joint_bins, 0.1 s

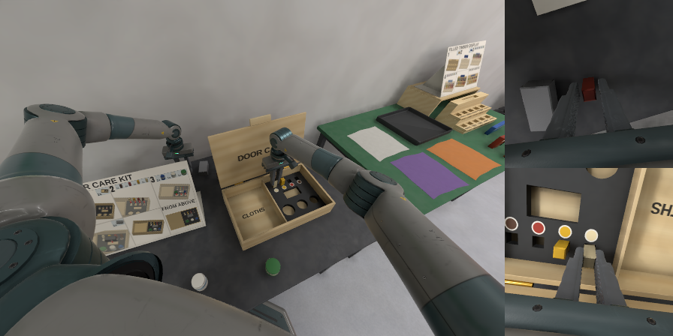R joints 67 -8 -84 52 -114 83 -165, 655 130 70, 0 0 -100, -71 70 0, 17. L joints 80 63 -115 76 -86 56 -134, 568 580 41, 0 -1 -100, -55 83 0, 30. Torso joints 828. Base. Head 22 48. Camera 130 34 751, 62 25 -75, 38 -93 0

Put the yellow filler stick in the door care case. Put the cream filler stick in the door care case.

128 127 128 126 128 127 127 25 128 128 128 128 128 128 128 59 128 128 128 128 128 128
